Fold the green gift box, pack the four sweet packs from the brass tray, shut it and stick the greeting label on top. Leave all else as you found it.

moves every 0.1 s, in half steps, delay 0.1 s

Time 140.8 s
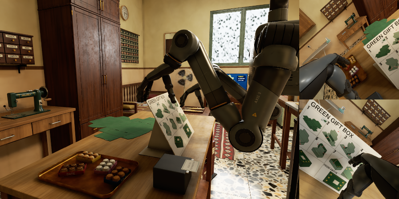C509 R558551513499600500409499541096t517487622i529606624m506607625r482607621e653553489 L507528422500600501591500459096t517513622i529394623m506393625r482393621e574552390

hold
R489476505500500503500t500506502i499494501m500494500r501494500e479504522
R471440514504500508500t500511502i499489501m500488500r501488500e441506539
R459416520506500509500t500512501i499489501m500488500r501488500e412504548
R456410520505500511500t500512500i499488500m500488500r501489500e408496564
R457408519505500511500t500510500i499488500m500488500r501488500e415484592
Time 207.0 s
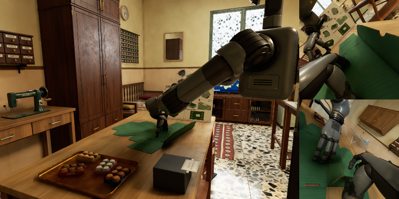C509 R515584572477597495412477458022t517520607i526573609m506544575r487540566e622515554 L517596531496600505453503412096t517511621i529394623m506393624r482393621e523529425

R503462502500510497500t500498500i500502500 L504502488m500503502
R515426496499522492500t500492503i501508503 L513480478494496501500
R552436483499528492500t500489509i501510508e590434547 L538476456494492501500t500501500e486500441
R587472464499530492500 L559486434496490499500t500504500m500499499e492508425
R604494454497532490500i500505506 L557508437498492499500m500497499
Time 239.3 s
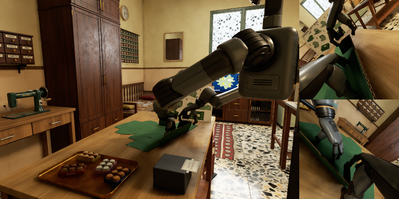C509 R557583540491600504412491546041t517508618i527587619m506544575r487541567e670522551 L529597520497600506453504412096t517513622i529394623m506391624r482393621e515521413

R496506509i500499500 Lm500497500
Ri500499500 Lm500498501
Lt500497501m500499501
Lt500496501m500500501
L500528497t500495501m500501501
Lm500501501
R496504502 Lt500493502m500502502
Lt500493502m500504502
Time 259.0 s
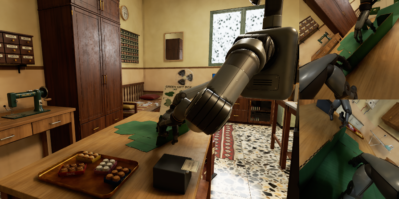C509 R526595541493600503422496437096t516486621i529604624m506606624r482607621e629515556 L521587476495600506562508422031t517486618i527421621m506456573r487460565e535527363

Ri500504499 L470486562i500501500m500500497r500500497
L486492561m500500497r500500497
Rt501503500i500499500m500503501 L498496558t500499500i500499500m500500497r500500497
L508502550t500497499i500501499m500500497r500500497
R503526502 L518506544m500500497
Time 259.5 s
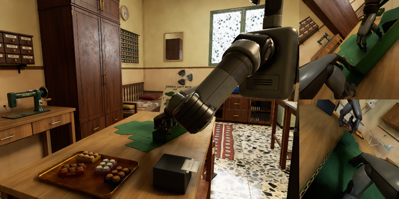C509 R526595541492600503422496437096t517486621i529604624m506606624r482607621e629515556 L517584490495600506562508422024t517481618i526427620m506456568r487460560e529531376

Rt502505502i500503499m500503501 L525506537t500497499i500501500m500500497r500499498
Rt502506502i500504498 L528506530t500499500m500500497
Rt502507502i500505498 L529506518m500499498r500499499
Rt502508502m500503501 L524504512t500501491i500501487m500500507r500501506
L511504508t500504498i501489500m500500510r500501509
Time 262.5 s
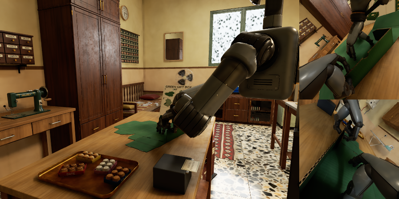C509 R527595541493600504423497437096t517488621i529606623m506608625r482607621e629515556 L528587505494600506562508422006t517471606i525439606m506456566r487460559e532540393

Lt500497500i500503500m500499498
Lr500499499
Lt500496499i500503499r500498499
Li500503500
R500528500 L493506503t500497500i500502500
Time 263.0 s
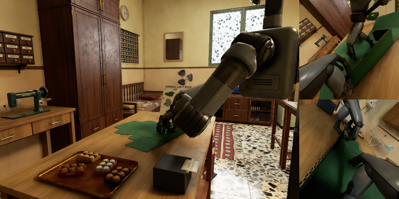C509 R527595541493600504423497437096t517488621i529606623m506608625r482607621e629515556 L528587505494600506562508422005t517469607i525442607m506455564r486457556e532540393

Rm500501500 Lt500499500i500501500r500501500
L494506501t500501500i500499500
Lt500502500i500498500
Lt500503500i500497499
Rm500500501 Lt500503501i501497500
Lt500506500i501493500m500501502r500501502
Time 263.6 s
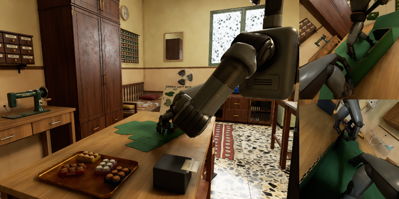C509 R527595541493600504422497437096t517488621i529606623m506608624r482607621e629515556 L528587505494600506562508422008t517471607i525440607m506455564r487458556e532540393

L495502504t500509499i501488501m500501505r500501505
Rm500500502 Lt500510500i501487502m500502507r500501508
Lt500508500i501489501m500501507r500501506
Li501494501m500500506r500500505
Lt500499500i500501500r500500503
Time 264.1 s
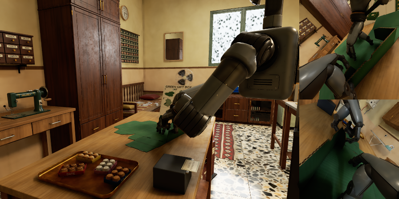C509 R527595541493600504423497437096t517488621i529606623m506608624r482607621e629515556 L528587505494600506562508422026t517483608i527425609m506457571r487460563e532540393

Rm500500501 Lt500491499i499509498m500499501r500500501
L496502502t501483497i499517495m500500498r500500497
Rt501504501 L495494504t502479494i499519492m500500497
L495474504t501487496i499510496m500500497r500500497
Rm500499501 L492452504500502500500t500494498i500502501m500500497r500500497
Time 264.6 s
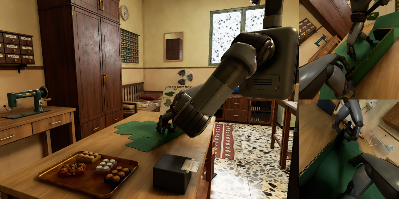C509 R527595541493600504423497437096t517488621i529606623m506607625r482607621e629515556 L528586505494600506562508422008t518472606i525438604m506456572r487460563e532539393

L484436506500510500500t500499500i500499503m500500497
L469434510498518499500t499514504i501487506m500500505r500500505
L436458514498522499500e455452498
L406486519498526499500t499511503i501490502
L392502521498526499500t499504500
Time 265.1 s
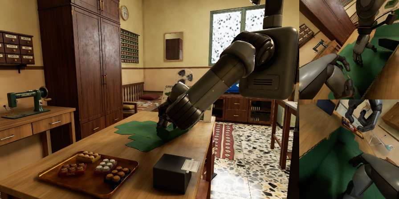C509 R526595541493600504422497437096t517487621i529606623m506607624r482607621e629515556 L521572506495600507553509415015t518476607i526431609m506457573r487460565e524532392

L389502522500526497500t500501500
L390502520501526498500
L392502521500524500500
L392504521500524500500
L393506522501526498500
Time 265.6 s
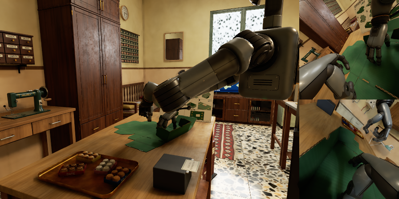C509 R526595541493600504422497437096t517487621i529606623m506607624r482607621e629515556 L493571511497600507531508405021t517479608i526428609m506456575r487460567e515519396

L403516519501524498500
L415530516500520500500
L447552509500514500500
L475568504500508500500
Rm500499502 L492572501499504502500
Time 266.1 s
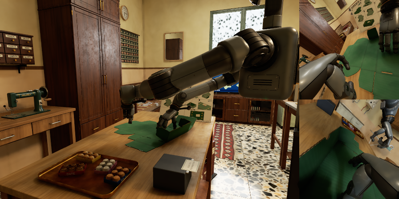C509 R526595541493600504422497437096t517487621i529606623m506607624r482607621e629515556 L471579515499600508511508401021t517479608i526428609m506456575r487460567e512515411

L496566502
L496544502498502499500
L496526502
hold
L496508502500500500500
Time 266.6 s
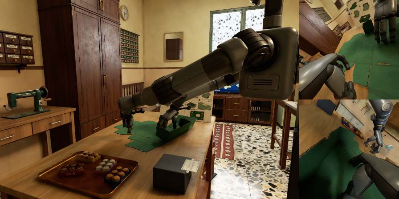C509 R526595541492600504422496437096t517488621i529606623m506607625r482607621e629515556 L470589515499600508509508401021t517479608i526428609m506456575r487460567e514518414

hold
Rt500504501
Rm500499501
hold
L495506504
R503528500 L494508505
L494508505
L494506505
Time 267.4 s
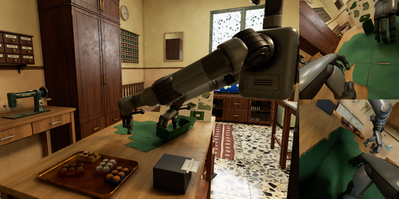C509 R526595541492600504422496437096t517487621i529606623m506607625r482607621e629515556 L470590515499600508509508401021t517479608i526428609m506456575r487460567e514519415

Rt501505501 L495504504
hold
hold
Rm500500501
L494520501
Rt501505501 L491552499500502500500
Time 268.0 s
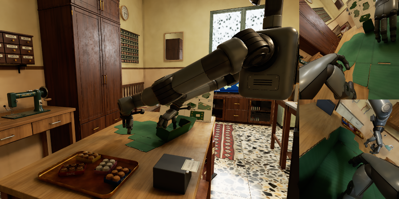C509 R527595541493600504422497437096t517488621i529606623m506607625r482607621e629515556 L470590516499600508509508401021t517479608i526428609m506456575r487460567e514519415

Rm500499500 L490568500
L493558503
L498536506
Rm500499501 L503520507
L506520512
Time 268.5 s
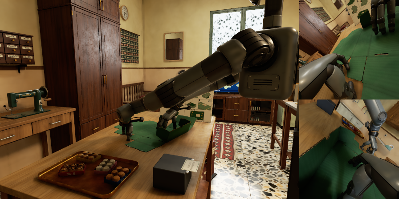C509 R527595541493600505422497437096t517488621i529606623m506608624r482607621e629515556 L469601516498600508509509401021t517479607i526428609m506456575r487460567e518522421

Rm500499502 L510518517t500501501
L511514515
Rm500499502 L507506510i500499501
L503498507t502501501e493492493
L503490507
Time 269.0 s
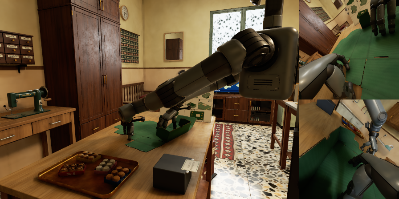C509 R527595541493600504422497437096t517488621i529606623m506607624r482607621e629515556 L471601518498600508508508401021t515480607i526428609m506456575r487460567e518522422

Rm500499502 L503482510t503500500
L505480511
L506478512t504499500
Rm500499501 L508478516
L510478517t505498499
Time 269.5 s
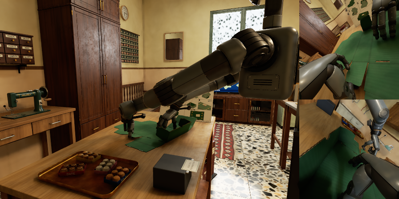C509 R526595541492600504422497437096t517488621i529606623m506607625r482607621e629515556 L471596518498600508508508401023t515481608i526428609m506456575r487460567e516520419

L513480519
L508490516t505497499
L497508500t506496499
L486524488504500498500
L483530483510500500500t505496499
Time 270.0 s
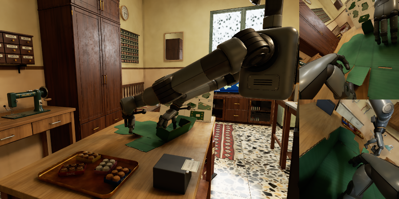C509 R526595541492600504422497437096t517487621i529606623m506607625r482607621e629515556 L472591519498600508508508401023t517481608i526428609m506456575r487460567e515519418

L483530486517500500500
L486534488519500501500t501498499
Rt502505501 L489532492516498502500t497501500
L492522497510498500500t496502501
hold
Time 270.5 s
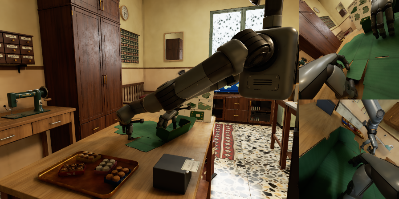C509 R527595541493600504422497437096t517488621i529606623m506607624r482607621e629515556 L469598516497598521508521403019t521478607i526428609m506456575r487460567e518524415

L496506502
L496504502500502500500
hold
Rm500498502
hold
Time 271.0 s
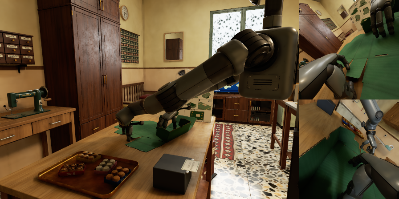C509 R527595541493600504422497437096t517488621i529606623m506608625r482607621e629515556 L469599516497597523508524403021t518479608i526428609m506456575r487460567e518525415

L499506504
L505506513
Rm500498501 L512508521
L514506525
L514502522
L512492521498504499500
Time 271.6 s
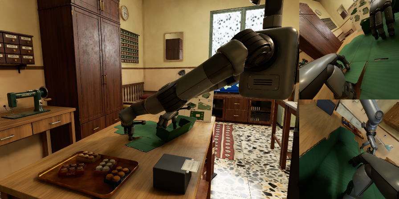C509 R526595541493600504422497437096t517488621i529606623m506607625r482607621e629515556 L472599519497597523508523403021t517480608i526428609m506456575r487460567e519525416

L509478519496508499500
L514468522493510500500
L520464527491514499500t500500499e485472514
L526466536491516499500
L530472544490518500500
